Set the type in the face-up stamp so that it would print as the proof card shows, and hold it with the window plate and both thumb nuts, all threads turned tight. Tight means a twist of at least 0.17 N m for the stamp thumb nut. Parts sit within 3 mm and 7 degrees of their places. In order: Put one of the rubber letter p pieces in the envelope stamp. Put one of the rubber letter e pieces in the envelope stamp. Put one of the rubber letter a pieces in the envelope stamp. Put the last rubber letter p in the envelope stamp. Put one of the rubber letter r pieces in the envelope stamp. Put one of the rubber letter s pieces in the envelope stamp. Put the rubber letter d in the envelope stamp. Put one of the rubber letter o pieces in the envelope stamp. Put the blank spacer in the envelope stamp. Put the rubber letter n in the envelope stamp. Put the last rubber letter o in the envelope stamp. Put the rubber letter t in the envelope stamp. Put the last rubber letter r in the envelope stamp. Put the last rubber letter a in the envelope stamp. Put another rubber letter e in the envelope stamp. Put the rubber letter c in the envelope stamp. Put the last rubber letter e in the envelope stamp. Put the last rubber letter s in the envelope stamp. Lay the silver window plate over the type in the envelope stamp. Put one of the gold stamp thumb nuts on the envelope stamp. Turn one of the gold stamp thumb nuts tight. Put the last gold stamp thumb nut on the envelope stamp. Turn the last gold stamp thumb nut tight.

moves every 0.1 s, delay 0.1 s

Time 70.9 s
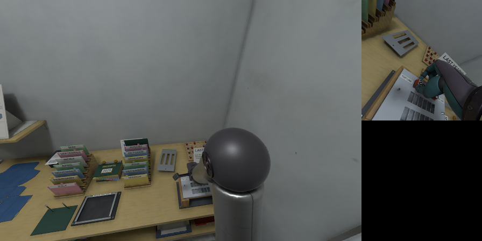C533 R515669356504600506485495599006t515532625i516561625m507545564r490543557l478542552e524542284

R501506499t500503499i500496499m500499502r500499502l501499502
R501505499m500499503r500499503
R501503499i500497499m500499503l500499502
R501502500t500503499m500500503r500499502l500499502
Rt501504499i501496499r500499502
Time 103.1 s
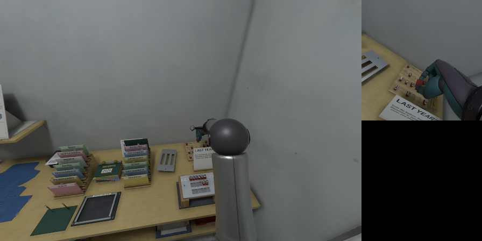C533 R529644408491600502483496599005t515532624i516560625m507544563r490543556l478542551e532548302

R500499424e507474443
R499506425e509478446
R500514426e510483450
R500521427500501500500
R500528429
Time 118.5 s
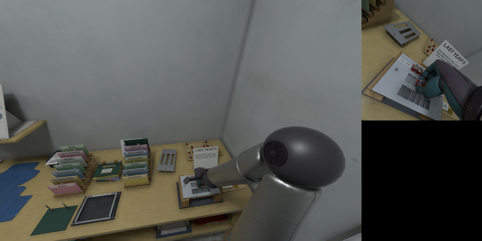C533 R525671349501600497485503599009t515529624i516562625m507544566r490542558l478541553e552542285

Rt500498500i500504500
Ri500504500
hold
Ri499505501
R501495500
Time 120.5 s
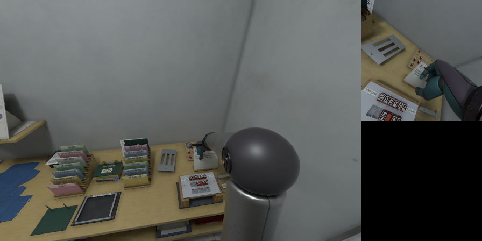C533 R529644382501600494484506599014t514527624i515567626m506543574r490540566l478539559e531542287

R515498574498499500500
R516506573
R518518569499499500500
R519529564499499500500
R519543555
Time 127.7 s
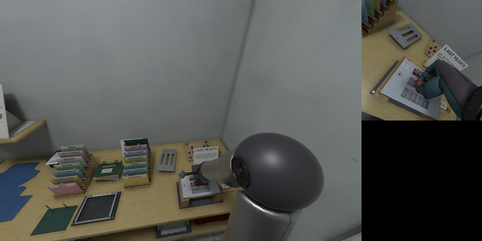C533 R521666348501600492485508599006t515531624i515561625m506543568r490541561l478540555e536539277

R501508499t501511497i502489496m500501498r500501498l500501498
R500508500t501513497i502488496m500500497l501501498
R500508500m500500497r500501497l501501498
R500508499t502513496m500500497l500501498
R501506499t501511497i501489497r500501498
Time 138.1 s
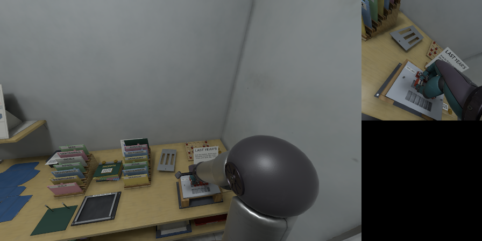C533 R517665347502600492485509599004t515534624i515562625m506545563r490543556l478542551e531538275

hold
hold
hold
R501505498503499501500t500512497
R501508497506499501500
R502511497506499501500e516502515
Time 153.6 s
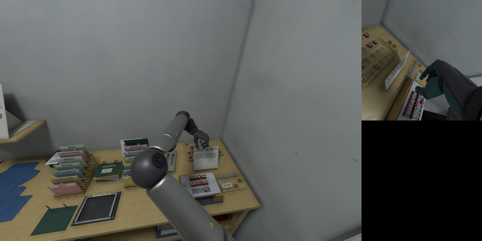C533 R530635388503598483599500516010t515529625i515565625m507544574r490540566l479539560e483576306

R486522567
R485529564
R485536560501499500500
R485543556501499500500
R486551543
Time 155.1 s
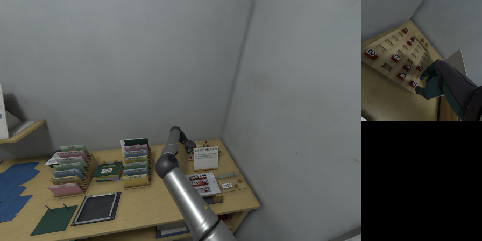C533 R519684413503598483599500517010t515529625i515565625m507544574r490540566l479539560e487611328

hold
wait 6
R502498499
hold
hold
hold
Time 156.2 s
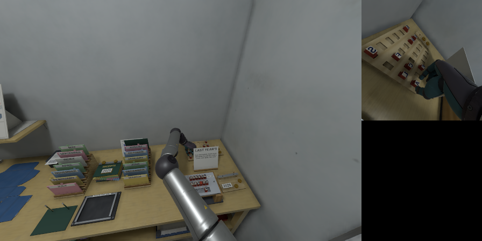C533 R519685413503599483598500517010t515529625i515565625m507544574r490540566l479539560e487611328

hold
R501504498
R502509498500499500500
R502512498
R501511499t500506500i500495500
R501508499
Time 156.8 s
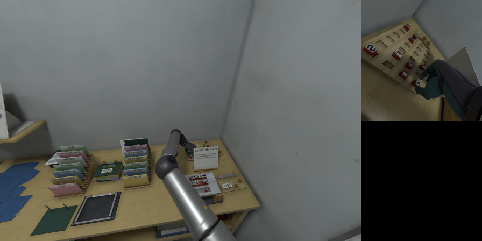C533 R519688413503598483598500518009t515530625i515564626m507544574r490540566l479539560e487612328

R501506499t500502500i500498500
Rt501506498i501494498m500500499r500500499l500500499
Rt501511497i502490497m500500497r500500497l500500498
Rt501514496i502487496l501500497
Rt501514496i502487496m500500497r500500497
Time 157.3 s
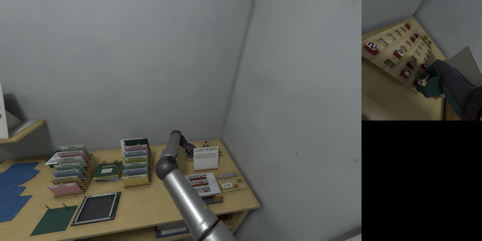C533 R519689413503598483598500518002t515535624i516559625m507544572r490540564l479539558e487613329

Rm500500497r500500497l501501497
Rt501512496i502489496m500500497r500500497
R501498499t501510497i501492497m500500497r500500497l500500498
R501488499t501508498i501493498m500500497r500500497l500500498
R501475500i501494498m500500497l500500498
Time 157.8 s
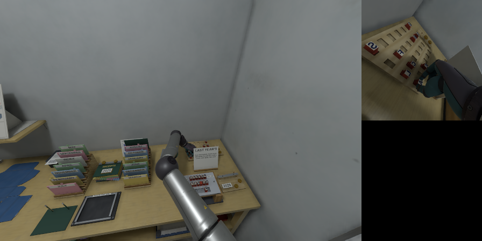C533 R519689413503598483598500518002t515535624i516559625m507544568r490540560l479539554e487613328

R499460504m500500497r500501498l500501498
R497451509t501507498m500500497
R496443513t501506498i501494498m500501498l500501499
R497438513500501500500r499502499
R499433505m500500501
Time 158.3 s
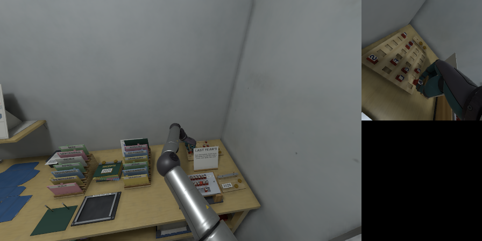C533 R518671416503599483598500518003t515535624i516559625m507545564r490541558l479541552e490606329

R502430494t501509497i501491497m499500500e504471494
R504430483t501512496i502489496r500501499l500501500
R505432474500501500500t501513496i502488496m500500499l500501499
R507439463t501513496i502487496
R508449452m500500499
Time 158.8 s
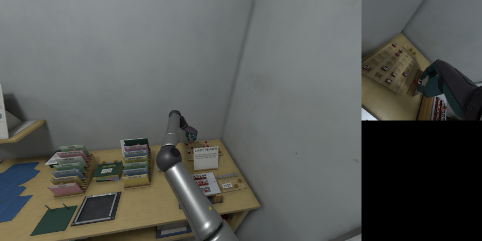C533 R519645411503599483599500517002t515535624i516559625m507545564r490543556l478542551e489592323

R509465441t502513496
R509482433t502512496i502488496
R509498429499501500500t502511497i502490497e472468441
R509510428t501509497i501491497
R508520429i501492497
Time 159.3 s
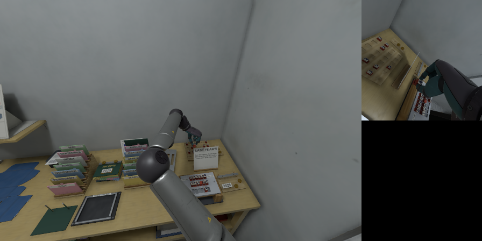C533 R522638387503599483599500516002t515535624i516559625m506545563r490543556l478542551e479576302

R508526430t501507498i501493498
R507529431
R507531432t501510497i502491497
R507532433
R507533434
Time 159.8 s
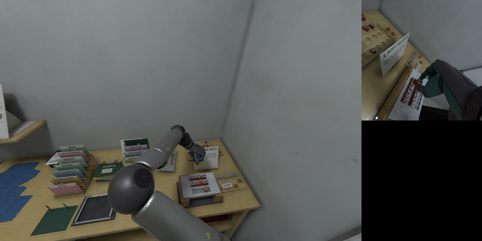C533 R525649362503598483599500516002t515535624i516559625m506545563r490543556l478542551e474570282

R507533435
R506533438t501511497i501490497e492500460
R505532452i501489497
R504529468
R503521484t501510497i501490496
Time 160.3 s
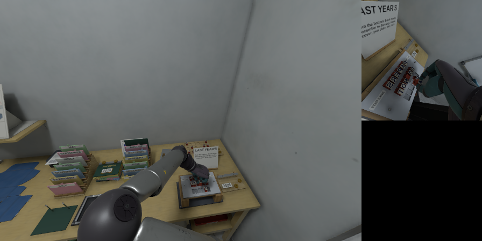C533 R527661341503598483599500516002t515535624i516559626m506545563r490543556l478542551e471569269

Rt501508498i501492497
Rt501506498i500495498m500500501
Rm500500502r500500501l500499501
Rt501507498i501493498
Rt501509497i501491497
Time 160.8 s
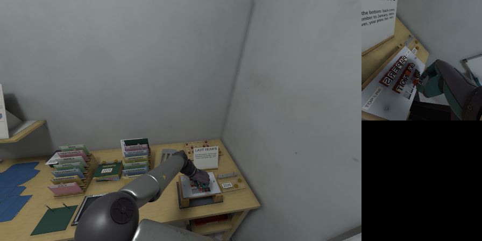C533 R528664339503598483599500516002t515535624i516560625m506545564r490543557l478541552e470570269

Rt502511497i502488496m500500499r500500499l501500500
hold
Rt502512497i502487496l500501499
Ri502488496
Rt501511496i502489496
Rt501509497i502491497m500501499
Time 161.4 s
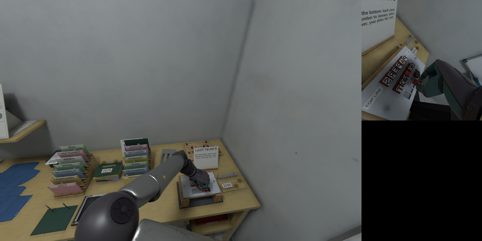C533 R528664339503598483599500516002t515535625i516559625m506545563r490543556l478542551e470570269

R501500499t501506498i501494498
R500504499501499498500m500500501r500500501l501499501
R499508499501498496500t501508498i501492498
R499510499t501509497i501491497m500499500r499500500l501500500
R500510499m500500499
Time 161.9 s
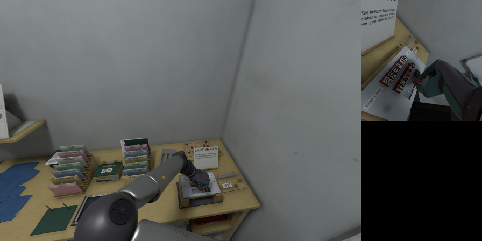C533 R527666339505598483599497517002t515535624i516559625m506545564r490543557l478541552e469572268

R501509499
R501508499t501509498r500501499
R501507499t501511497i502490497
R501507499t501512496i502489496
R501506499t501511497
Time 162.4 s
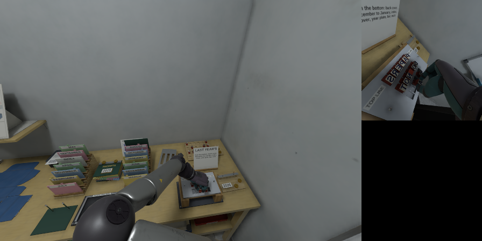C533 R527669339507598483598496517002t515535624i516559625m506545563r490543556l478542551e467574270

R501505499t501510497i501490497
Ri501491497
Rt501510497
Rt501509497i501492497
Rt501508498
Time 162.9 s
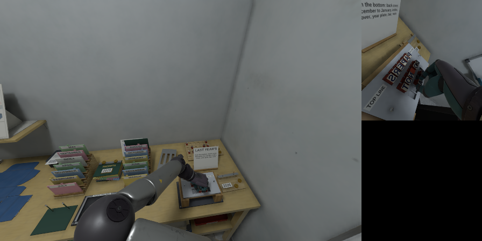C533 R527671339507598483598496517002t515535624i516559625m506545563r490543556l478542551e467575270

Ri501492498
Rt501510497i502490497
Rt501511497i502489497
Rt501510497i502490497
Rt501507498i501493498
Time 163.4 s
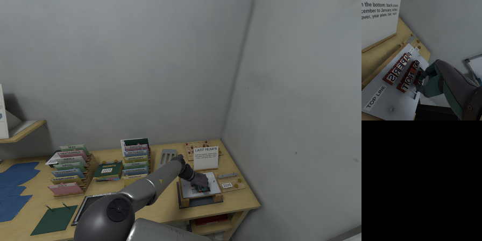C533 R527671339507598483598496517002t515535624i516559625m506545563r490543556l478542551e467575270

Rt500502499i500498499
Rt500499500i500501500
Rt500497500i499503500
Rt500496500i499504500
hold
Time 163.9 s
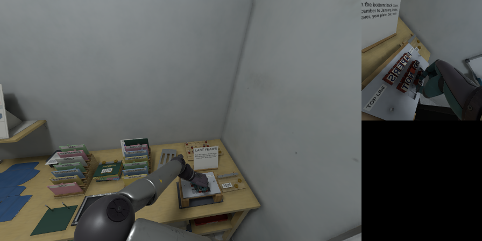C533 R527671339507598483598496517007t515532624i516562625m506545563r490543556l478542551e467575270

Rt500497500m500500502r500499502l500499502
Ri500501500m500499507r500498506l500498505
R501498500m500499505r500499503l500499504
R501488500m500498505r500497504
R500475502m500498504r500498504l501499503
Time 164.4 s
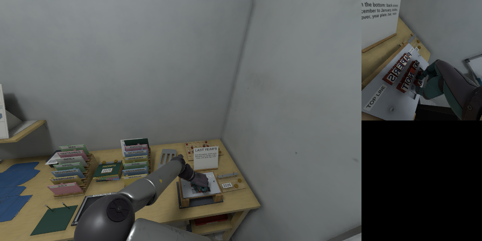C533 R527670339507598483598496517010t515529624i515565626m506543568r490541561l478540555e467575270

R498464512r500499505
R496458525m500500502l501499503
R494457541m500501502
R493458552l500500501
R492460558l500500501
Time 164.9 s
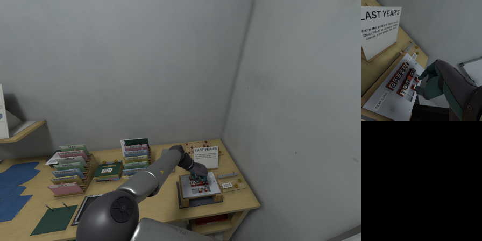C533 R525655349507598483598496517010t515529624i515565626m507542573r490540566l479539559e471571272

R492461561m500501501
R492462562m500501501
R492464563
R493468565500500501500
R495473567
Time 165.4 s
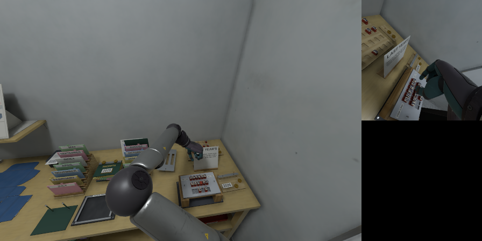C533 R521641373507598483598496517010t515529624i515564626m507543574r490540566l478539560e474573289

R498481569
R501489571
R505500571501500502500
R509510570
R512521567
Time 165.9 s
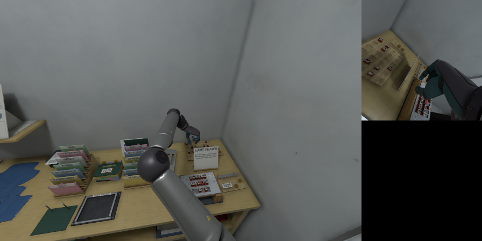C533 R520638400506598483599497517010t515529624i515564626m507543574r490540566l478539560e484583313

R516530563500499502500
R519539556
R522547548501500502500
R525554531501500502500
R527560514501500502500e512533516
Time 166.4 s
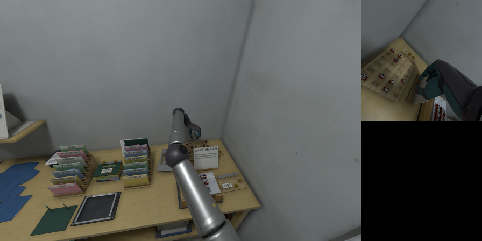C533 R527652422504598482598499517010t515529624i515564626m507543574r490540566l478539560e500601334

R527561494
R526560481
R521556477
R516551479
R510544486
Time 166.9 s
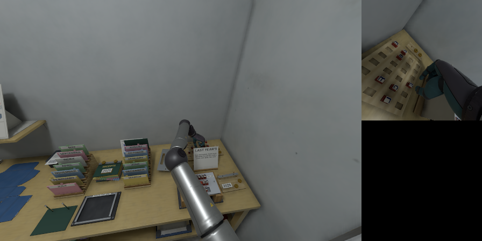C533 R536675418503598483598500517010t515529624i515564626m507543574r490540566l478539560e495606333

R506535492
R503523496
hold
hold
hold
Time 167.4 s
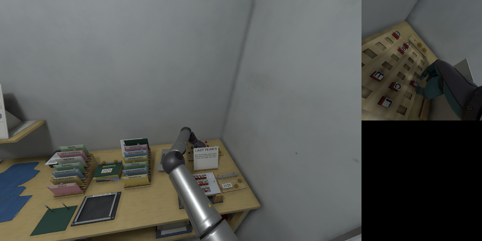C533 R537685416503598483598500517010t515529624i515564626m507543574r490540566l478539560e493610333

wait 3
R500501500
R499503500
R499507500
R500509499
R501509499
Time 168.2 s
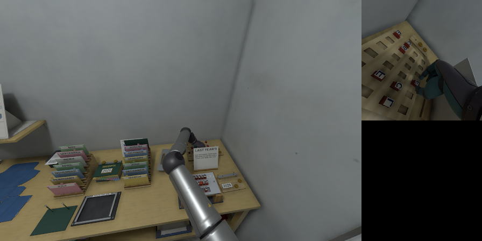C533 R536686416503598483598500518010t515529624i515564626m507543574r490540566l478539560e494611333

R501508499t500505500i500495500
R501506499
R501505499t500505500i500495500
Rt500504499i500496499
Rt501508497i502491497m500500498r500500498l501501498
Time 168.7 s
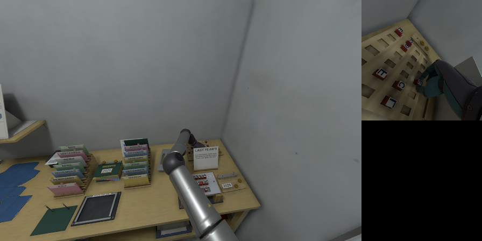C533 R536689416503598483598500517004t515533625i515560626m507543574r490540566l478539560e494612333

Rt501513496i502487495m500500497r500500497
Rm500500497l501500497
Ri502488496m500500497r500500497l501500498
Rt501513496m500500497r500500497l501500498
R501498499m500500497l500500498
R501488499m500500497r500500497l500500498
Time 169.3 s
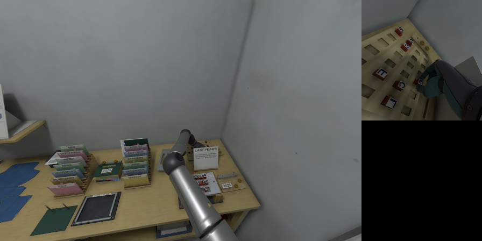C533 R536689416503598483598500517001t515535624i516559625m507544569r490540561l479540555e494612333

R500475500
R498460502t502511496m500500497r500501497l500501498
R495450505
R490442511t501510497i501489496m500500497r500501498l500501498
R485438514
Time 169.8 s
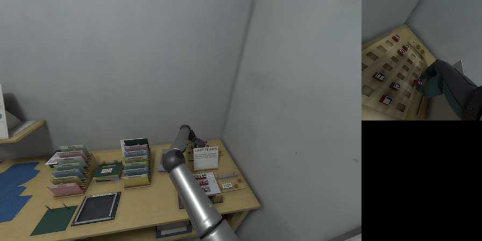C533 R535676418503599483598500518002t515535624i516559625m507544565r490541558l478541552e495606332

R481435507t501512496i502488495m500501498r500501499l500501499
R478434494e496476491
R479436478500501500500
R479440466i502488496r499501499
R480448454
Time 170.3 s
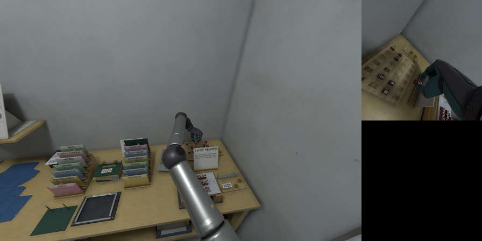C533 R527651415503599483599500517002t515535624i516559625m507545563r490542557l478542551e493595328

R482456446
R484469438499501500500
R487481432
R490495429499501500500e469469439
R492505427e471474438
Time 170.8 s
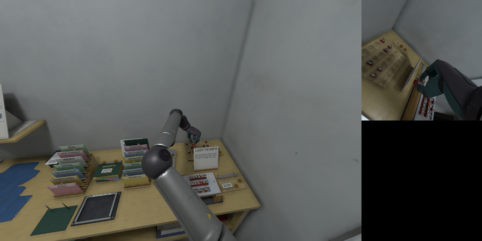C533 R521639393503599483599500516002t515535624i516559625m507545563r489542556l478542551e481579306

R495514428
R496520429
R498525430
R499528431
R499530432
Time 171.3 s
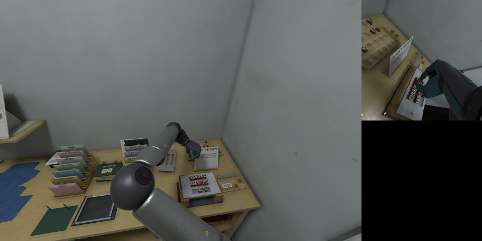C533 R519647366503599483599500516002t515535624i516559625m507545563r489542556l478542551e473572284

R499530432
R499531433
R499531437
R500531452e492504468
R500529468
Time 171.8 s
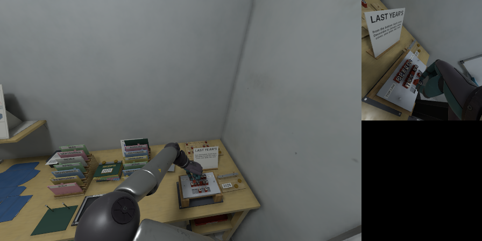C533 R519659342503598483599500516002t515535624i516559625m507545563r489542556l478542551e471569266

R501521484
hold
hold
hold
hold
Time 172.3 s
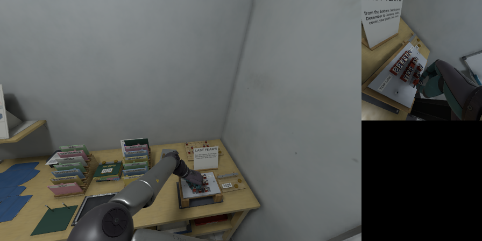C533 R519665338503598483599500516002t515535624i516559625m507545563r489542556l478542551e469571265

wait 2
R500504499
R500508498
R500511498
R501511499
R501510499
R501508500
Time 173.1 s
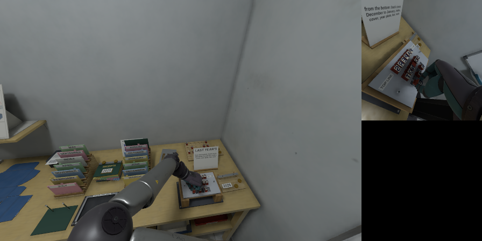C533 R519668338503598483599500516002t515535624i516559625m507545563r489542556l478542551e468573266

R501507499
R501506499
R501505499
R501505499
hold
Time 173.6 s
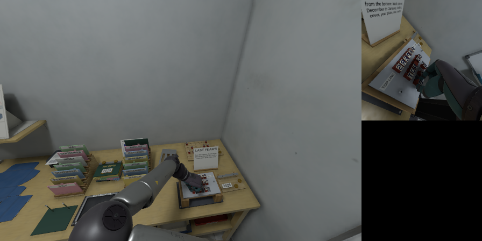C533 R519671338503598483599500516002t515535624i516559625m507545563r489542556l478542551e467574267

hold
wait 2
Rt501506498i501494498
Rt500501500i500499500
Rt500498500i500502500
Rt500497500i500504500
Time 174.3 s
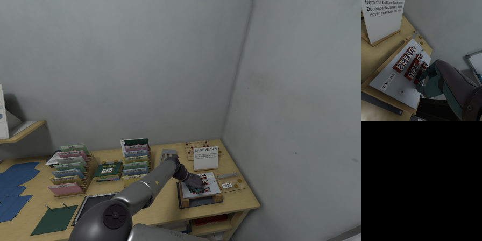C533 R519671338503598483599500516004t515533624i516560625m507545563r489542556l478542551e467575267

Ri500503500
Rt500498500
R501500500t500498500m500500502r500498503l500499503
Ri500501500m500499507r500498506
R501493500m500499505r501498506l501497504
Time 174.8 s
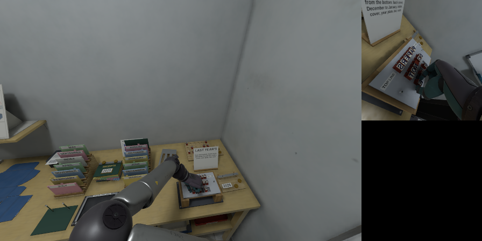C533 R519671338503598483599500516009t515530624i516563625m507544565r490541559l478541554e467575267

R501480500t500499500i499501500m500498505r500500503l501498503
R501468505501495501500m499498504r500500502l501499503
R502463513501489502500r500500502
R503465525501482503500m500500502r500500502l501500502
R504470536501478504500t500499501m500501502r500500502
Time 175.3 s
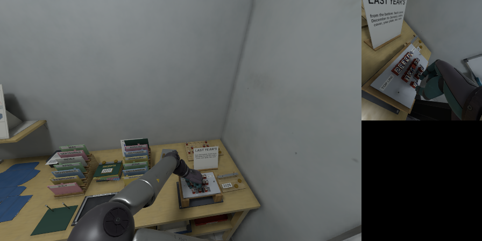C533 R519661341503599484597501524009t515530624i515564625m506542572r490540564l479539558e471568264

R504474547501476504500t500497501i500502500r500500502l500500502
R504475557501475505500
R505476564501474504500m500501501
R505475569502474505500m500501501
R506475572502475505500
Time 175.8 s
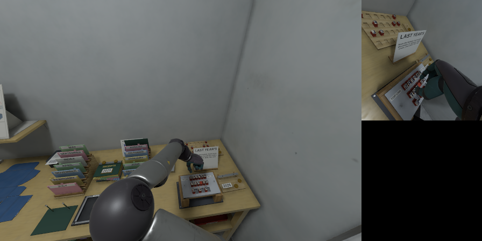C533 R519652363502599485584507555013t515527625i515566625m506543574r490540566l479539560e480561274

R506475573502475505500
R507478573502475505500
R507482572502475505500
R507488569502475505500
R507495565502474505500
